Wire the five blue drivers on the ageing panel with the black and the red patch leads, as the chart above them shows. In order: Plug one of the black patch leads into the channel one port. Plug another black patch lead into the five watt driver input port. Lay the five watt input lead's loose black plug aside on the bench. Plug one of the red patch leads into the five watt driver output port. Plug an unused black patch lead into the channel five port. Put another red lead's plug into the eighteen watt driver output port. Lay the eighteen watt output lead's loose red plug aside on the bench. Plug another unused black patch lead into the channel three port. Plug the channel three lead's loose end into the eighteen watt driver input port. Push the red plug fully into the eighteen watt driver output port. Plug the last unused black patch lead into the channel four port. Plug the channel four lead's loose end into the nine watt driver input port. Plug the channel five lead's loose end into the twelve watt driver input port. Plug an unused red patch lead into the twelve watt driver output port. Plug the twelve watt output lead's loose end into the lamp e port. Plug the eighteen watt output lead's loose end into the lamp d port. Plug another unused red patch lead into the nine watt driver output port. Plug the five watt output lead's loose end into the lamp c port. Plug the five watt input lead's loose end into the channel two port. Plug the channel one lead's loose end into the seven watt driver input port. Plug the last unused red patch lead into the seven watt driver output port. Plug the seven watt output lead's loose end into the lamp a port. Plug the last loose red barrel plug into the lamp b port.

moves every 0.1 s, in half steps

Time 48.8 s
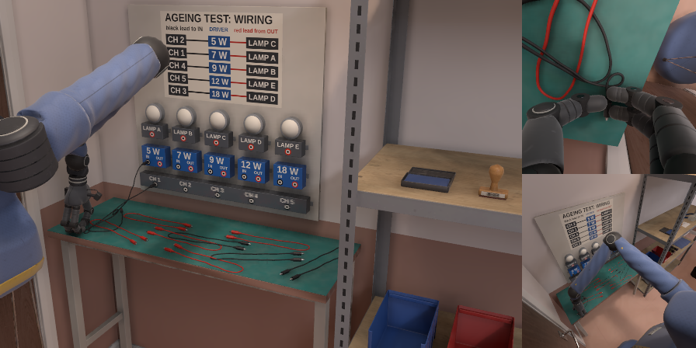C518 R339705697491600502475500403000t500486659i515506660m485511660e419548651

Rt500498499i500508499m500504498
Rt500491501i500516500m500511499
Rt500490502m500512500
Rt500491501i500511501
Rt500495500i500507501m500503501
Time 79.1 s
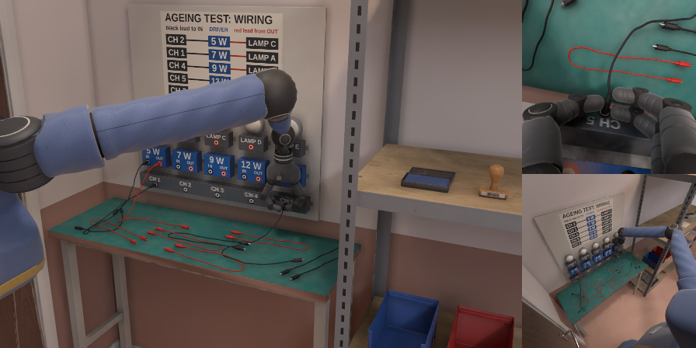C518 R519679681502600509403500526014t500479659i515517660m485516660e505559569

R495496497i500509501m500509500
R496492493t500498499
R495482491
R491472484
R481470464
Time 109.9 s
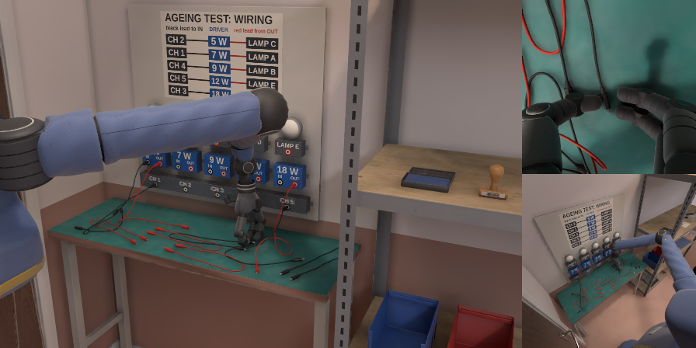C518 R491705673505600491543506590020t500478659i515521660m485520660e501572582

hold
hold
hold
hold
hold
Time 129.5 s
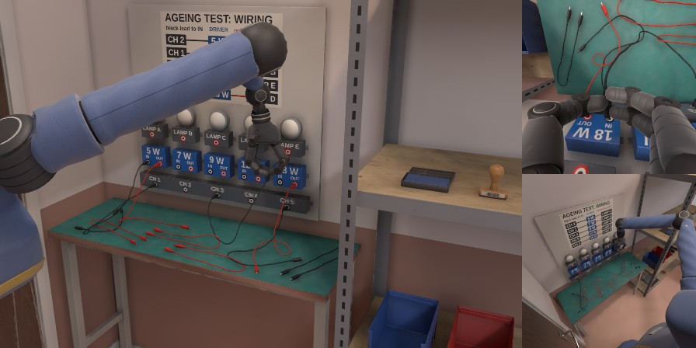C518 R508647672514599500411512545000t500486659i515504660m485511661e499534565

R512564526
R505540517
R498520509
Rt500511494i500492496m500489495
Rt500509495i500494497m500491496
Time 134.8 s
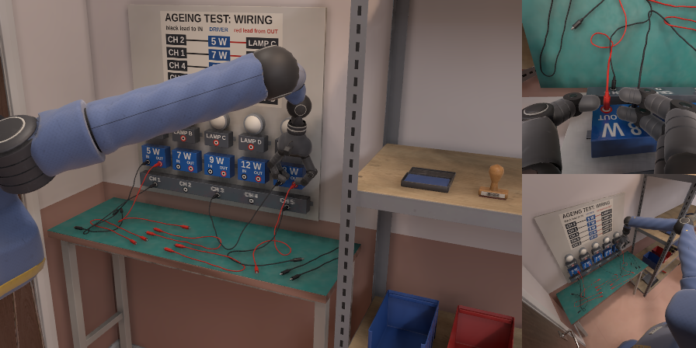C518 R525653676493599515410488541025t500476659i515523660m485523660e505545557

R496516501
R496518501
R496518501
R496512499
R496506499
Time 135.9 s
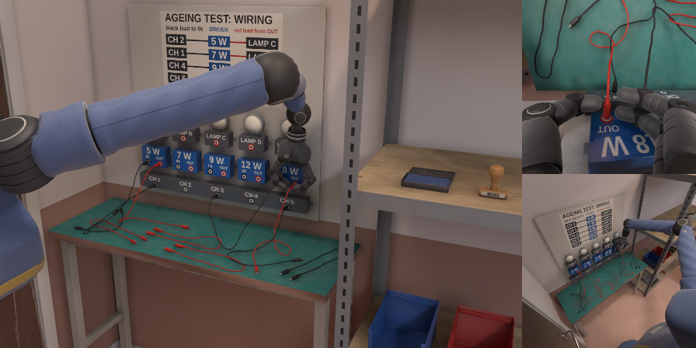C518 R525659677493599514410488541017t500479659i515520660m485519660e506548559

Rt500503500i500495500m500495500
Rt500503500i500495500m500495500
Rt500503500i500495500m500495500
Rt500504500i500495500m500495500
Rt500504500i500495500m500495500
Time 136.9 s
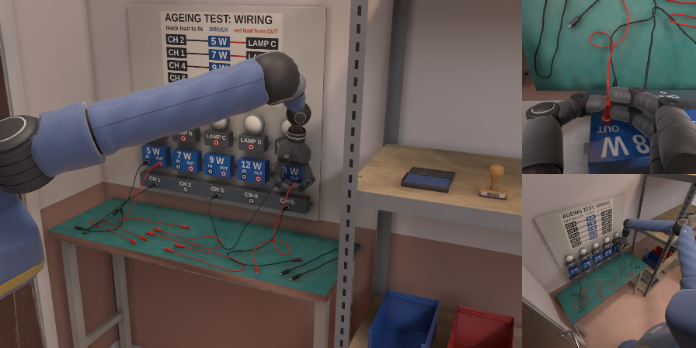C518 R525659677493599514410488541002t500485658i515508659m485512660e506548559

Rt500510495i500494497m500491496
Rt500507496i500497498m500492496
R498498501t500504498i500499500m500494498
R499498502t500502499i500501500m500495498
R500496506e495498518
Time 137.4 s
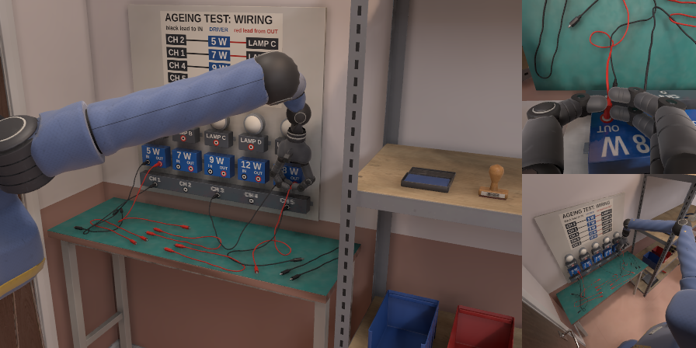C518 R525659677493599515410488541002t500486658i515509659m485512661e506548559

R500496508
R503496512
R503498510i500499500e499518519
R502498508e502524514
R502498506t500504498i500498499e502522514
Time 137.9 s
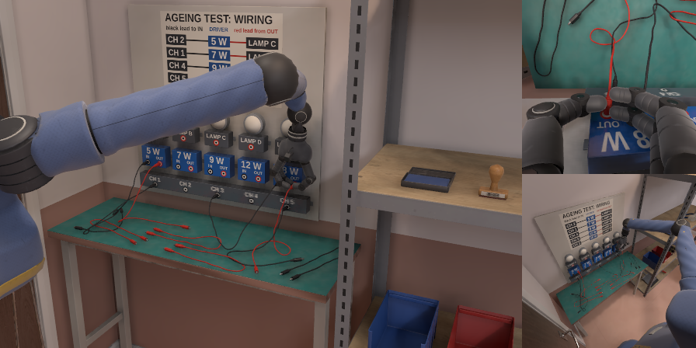C518 R526659678493599514410488541003t500485658i515510660m485511660e505549561

R502498506i500497499m500495498e500516515
hold
Rt500505498m500494498
hold
Rt500506497i500496498
Rt500502498i500500499m500498498
Rt500495500i500507500m500505499
Rt500491500i500512500m500510500
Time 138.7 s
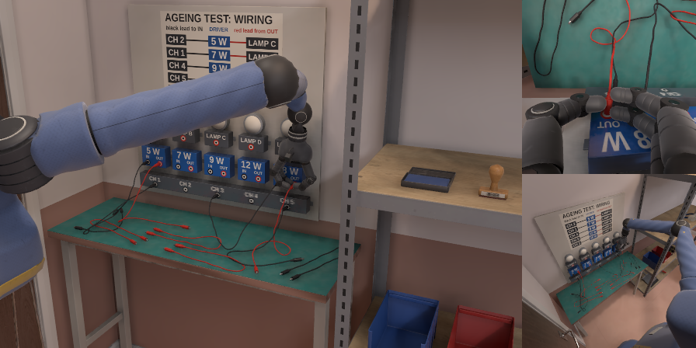C518 R526659678493599515409488541007t500483658i515513659m485513659e506550561

Rt500490501i500512501m500511501
Rt500494501m500512502
Rt500498500m500512502
Ri500501500m500511503
Rm500510503
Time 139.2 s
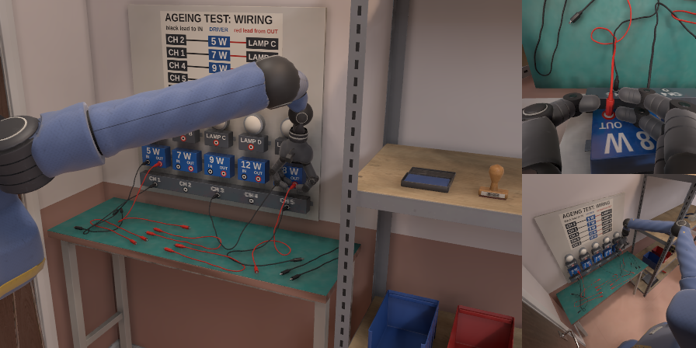C518 R527659678493599515410488541023t500476659i515523660m485521658e506550560

Rm500509503
hold
R495494505m500508503
hold
R493494504
R492494502m500506503
hold
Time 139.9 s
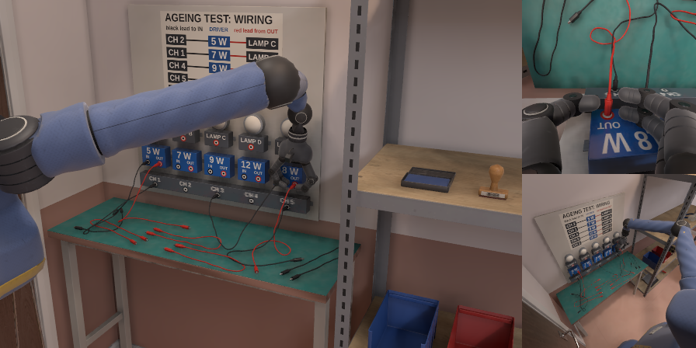C518 R526659678493599515409488541026t500476658i515523660m485526661e506550560

R498492501m500502501
R498486501m500501501
R498478501m500499500
R499466498
R499458496m500497499
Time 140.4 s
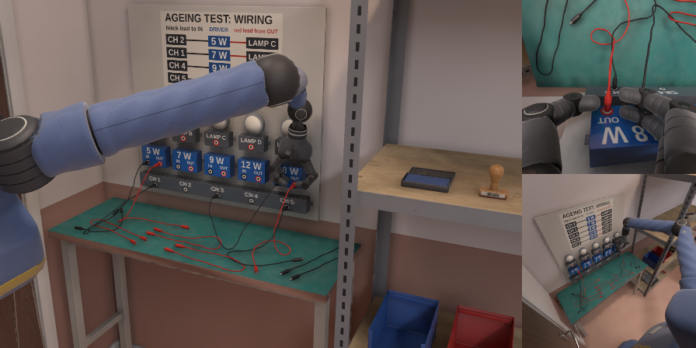C518 R526657678493599515410488541027t500476658i515523660m485527662e506549559

R498462494m500497498
R499474496m500497498
R499486498m500497499
R498494499
hold
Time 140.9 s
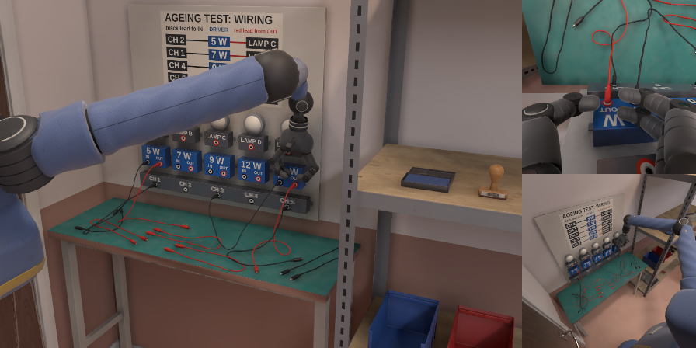C518 R527650678493599515410488541024t500476659i515523660m485523660e505547559

hold
hold
hold
R497496497
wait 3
R495500497
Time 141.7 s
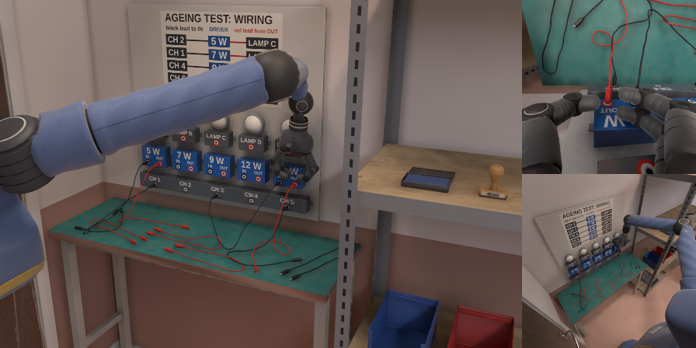C518 R527650677493599515410488541024t500476659i515523660m485522660e505547558

R495506497
R493514496
R492520494
R491522492
R492520494
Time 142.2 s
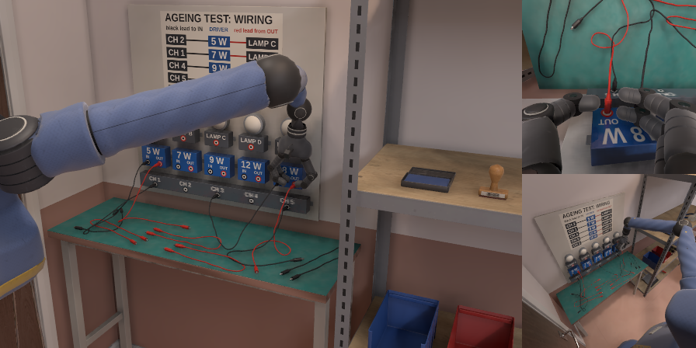C518 R525655676493599514410488541024t500476659i515523660m485522660e506549557

R493516496
R493508496
R495502497
hold
hold
Rt500504500i500496500m500496500
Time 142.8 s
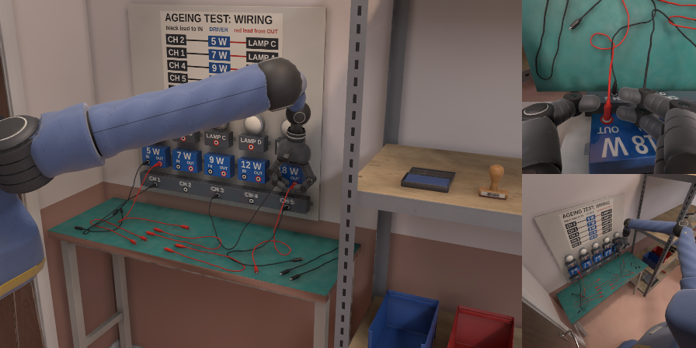C518 R525658676493599514410488541024t500476659i515523660m485522660e507551557

Ri500495500m500495500
Rt500504500i500495500m500495500
Rt500504500i500495500m500495500
Ri500495500m500495500
Rt500503500i500495500m500495500
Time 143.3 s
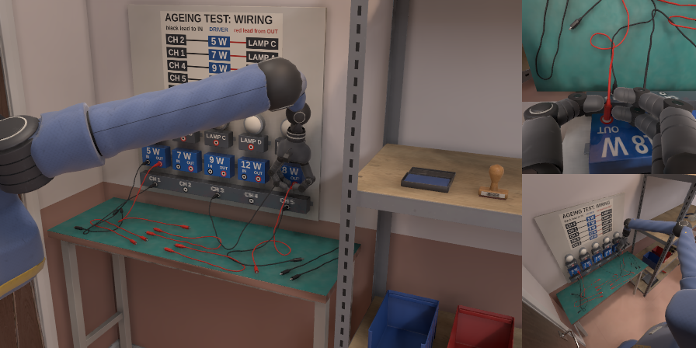C518 R525658676493599514410488541010t500482659i515515660m485515660e507551557

Rt500504500i500495500m500495500
Rt500504500i500495500m500495500
Rt500504500i500495500m500495500
Rt500504500i500495500m500500499
Rt500500499i500500499m500499499
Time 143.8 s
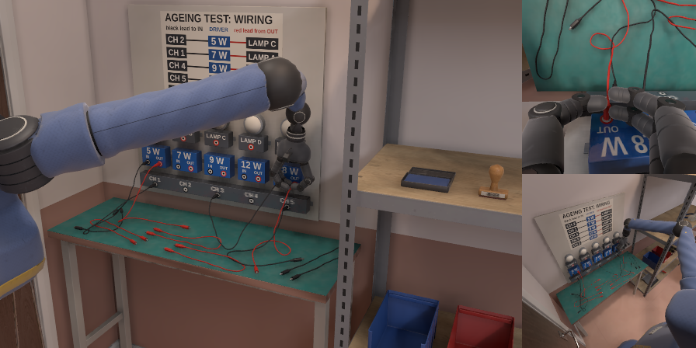C518 R525658676493599515410488541000t500487659i515508660m485511661e507551557

R498498501t500505496i500497497m500494496
R499496504t500510493i500493495m500488494
R500496508t500515490i500489494m500485492e495498518
R503496510t500515490m500484492
Rt500515490i500491496
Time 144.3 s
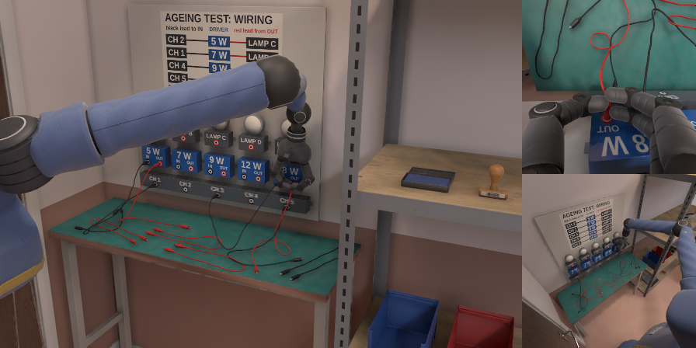C518 R525658676493599514410488541000t500488658i515504657m485512661e506550558

Rm500483491
Rt500516489i500492495
Ri500492495m500482491
hold
hold
hold
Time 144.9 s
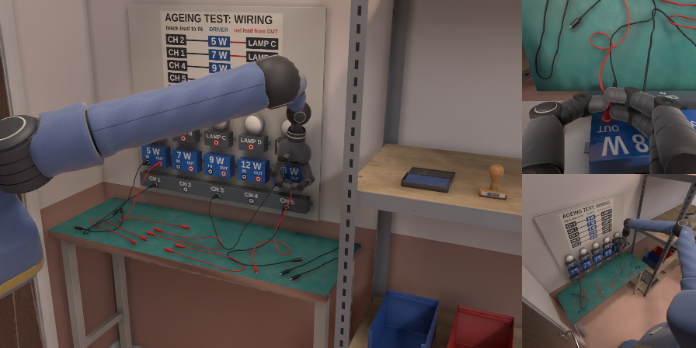C518 R525658676493599514410488541000t500488659i515503658m485512661e506550558

hold
Rt500515490m500483491
Rt500508494i500500498m500491494
Rt500496499i500513501m500504498
Rt500488501i500519502m500511499
Rt500486502i500518502m500512500
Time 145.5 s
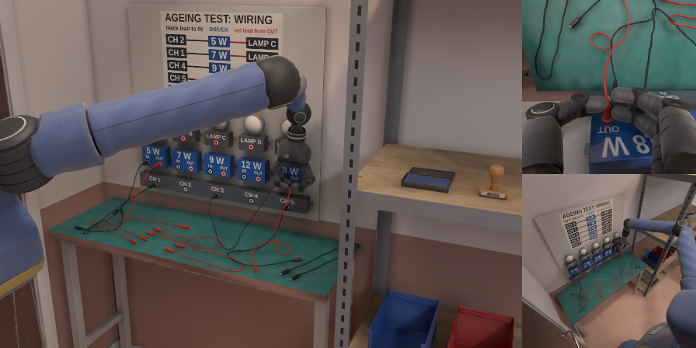C518 R525659676493599514410488541011t500483657i515516659m485517659e506550558

Rt500486503i500510502
Rt500494500m500503500
Rt500500499
Rt500502499
R495494495t500502500
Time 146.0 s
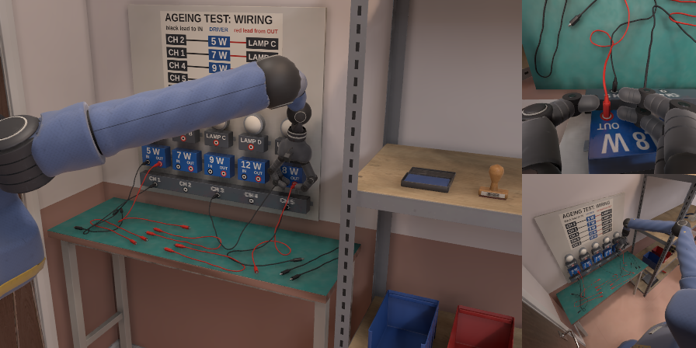C518 R525658677493599515410488541025t500475658i515523660m485523660e506550559

hold
R496496495
hold
R495496497
R495494497
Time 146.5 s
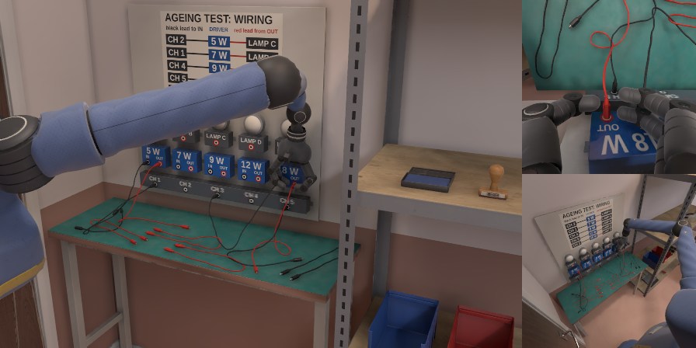C518 R525658677493599515410488541025t500476659i515523660m485523660e506550558

R497488497
R499478496
R498468494
R498462492
R498466494
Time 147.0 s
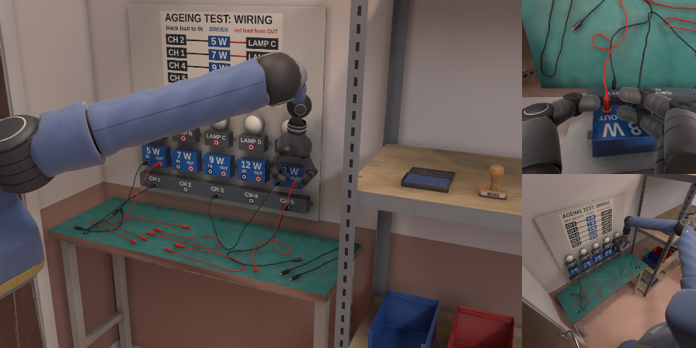C518 R525651675493599515410488541025t500476659i515523660m485523660e506548556

R499476496
hold
hold
hold
hold
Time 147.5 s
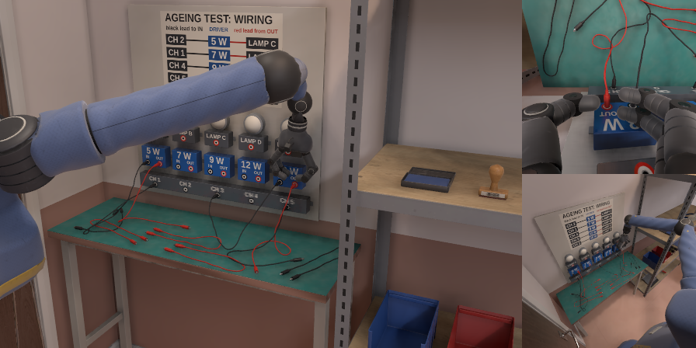C518 R526650675493599514410488541025t500476659i515523660m485523660e506547556

R487498477499486498500
R478502450501468496500e508496462
R474518422500444492500
R473534404499422490500
R479550404499410490500e513514438
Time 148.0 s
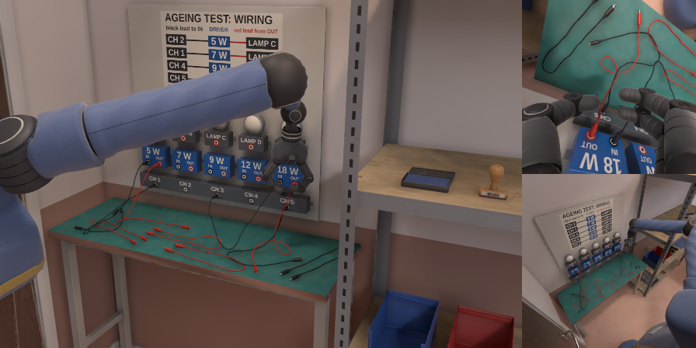C518 R521654659494599512400494501025t500476659i515523660m485523660e509547542

R485560411499406490500e510514449
R487564416498406492500e509516458
R488564414498406494500e508518456
R487562412498406494500e508520454
R489558416498408494500e507522459
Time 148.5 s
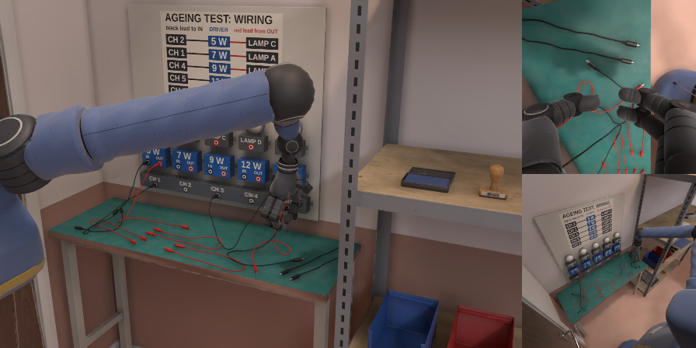C518 R517673635494600505438500421025t500476659i515523660m485523660e511550527

R488556422499410496500e505518465
R490552430499410498500e503512472
R492536448498406499500
R494518471498406501500
R494506487498408501500e503514512
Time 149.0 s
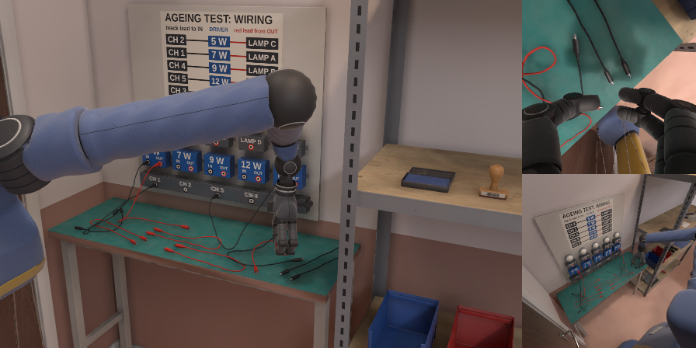C518 R516685619494600498523500403025t500476659i515523660m485523660e512552521

R497500497499414502500e507534510
R499498498499432502500e508542506
R499496498499454502500
R498496499500476500500
R496496501500492500500
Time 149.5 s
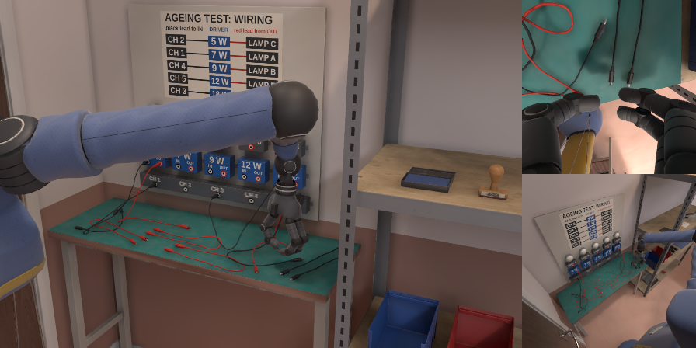C518 R516686618494600494571500430025t500476659i515523660m485523660e513558522

hold
R498496499
Rt500501500i500498499m500499500
R502504501499500498500t500501499
R508516506499502498500t500501500i500499500e503520518
